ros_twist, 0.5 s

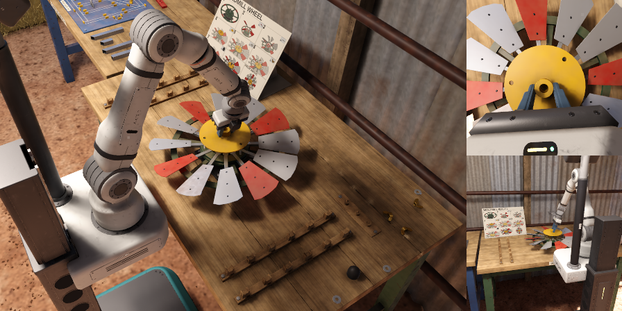R 490 108 137, 2 31 -95, 100 -6 0, 36. Base. Camera -102 -830 1202, 38 57 -73, 84 -53 2

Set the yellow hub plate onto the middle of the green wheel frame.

twist: {linear: {x: 0.000, y: -0.001, z: -0.031}, angular: {x: 0.00, y: 0.00, z: 0.00}}
gripper: {position: 0.001}
cmd_vel: {linear: {x: 0.000, y: 0.000}, angular: {z: 0.000}}
